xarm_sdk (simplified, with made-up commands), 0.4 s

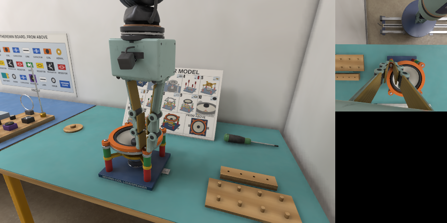R 469 -395 140, 0 0 -100, 14 99 0, 18. Camera 95 -565 375, 89 27 -36, 30 -95 2
arm.set_servo_cartesian([468.7, -395.2, 140.3, -179.8, 0.1, 171.9])
arm.set_gripper_position(86)

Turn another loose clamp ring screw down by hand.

arm.set_servo_cartesian([468.8, -395.3, 140.0, -179.8, 0.1, 209.4])
